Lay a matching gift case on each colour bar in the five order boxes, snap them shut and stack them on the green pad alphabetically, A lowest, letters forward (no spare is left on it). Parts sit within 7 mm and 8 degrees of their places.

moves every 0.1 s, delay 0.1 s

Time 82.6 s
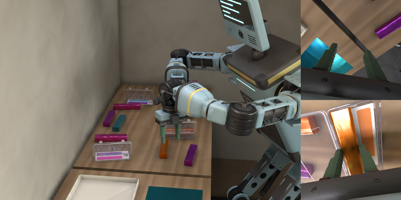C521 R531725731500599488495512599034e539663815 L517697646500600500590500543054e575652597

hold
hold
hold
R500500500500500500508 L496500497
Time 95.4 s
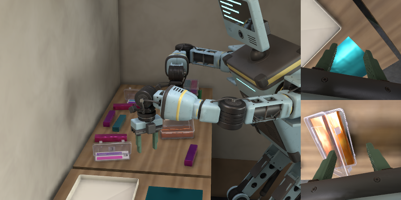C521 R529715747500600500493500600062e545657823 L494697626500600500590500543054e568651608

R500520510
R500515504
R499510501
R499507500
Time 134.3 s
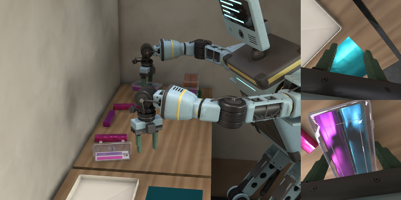C521 R494714846500600500536500593087e572656844 L494697626500600500590500543054e568650609

R524477507500519500500
R525480508499519500500
R525482508499518500500e523499509
R527485508500518499500e524501508
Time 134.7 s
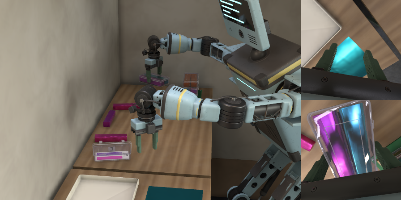C521 R505702849500600500564500577087e582654848 L494697626500600500590500543054e568650609

R528487508500519499500e525502507
R529489509500519500500e527499506
R530492509500518500500
R530493510500518500500
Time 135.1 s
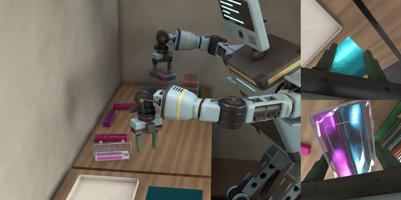C521 R515696852500600500581500559087e593654850 L494697626500600500590500543054e568650608

R531495510500518500500
R532497510500519499500
R533498510500519499500
R534499510500518500500e533501499
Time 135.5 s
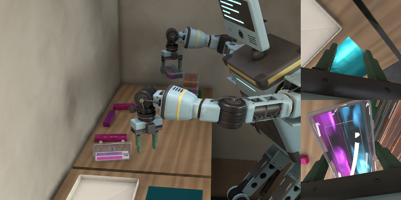C521 R531694857500600500595500531087e607653852 L494697626500600500590500543054e568651608

R535500511500518500500e533499498
R534501511500517500500e534492496
R532501510500515500500
R530503509500513500500
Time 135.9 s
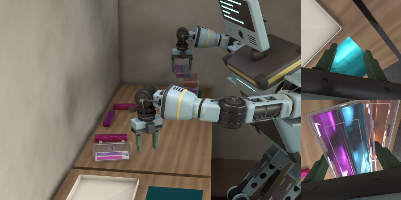C521 R544694861500600500600500507087e621652851 L494697626500600500590500543054e568650608

R526504508500511500500
R519508506500507499500
R511511503500503499500
R504510502e505506499
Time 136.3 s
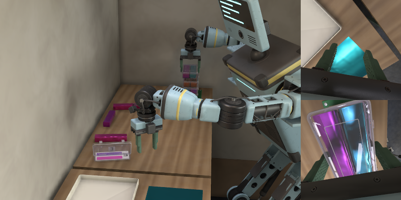C521 R557697865500600500599500488087e632650848 L494697626500600500590500543054e568651608

R501507501e501505500
R500503500
hold
hold
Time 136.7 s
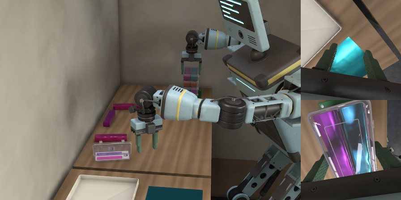C521 R558700865500600500599500488087e633652848 L494697626500600500590500543054e568651608

R500501500500500500515
hold
hold
hold
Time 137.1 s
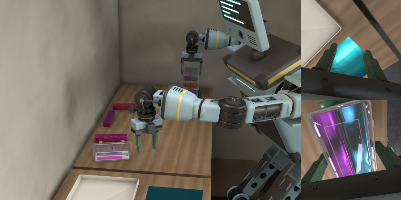C521 R558700865500600500599500487101e633652848 L494697626500600500590500543054e568651608

R500499500
R500493500
R500485500
R499471498e497487500
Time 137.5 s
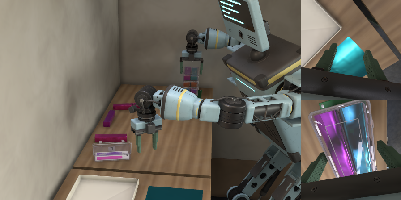C521 R558698865500600500599500488102e633651848 L494697626500600500590500543054e568651608

R497460494e497472498
R489467478e491472499
R480482462e486483501
R476500454e481496504
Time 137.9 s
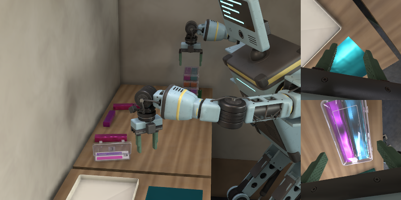C521 R555684859500600500599500487102e631642847 L494697626500600500590500543054e568651608

R477514455e480503505
R481524463e482505504
R487528473500500500500e486504503
R492523483
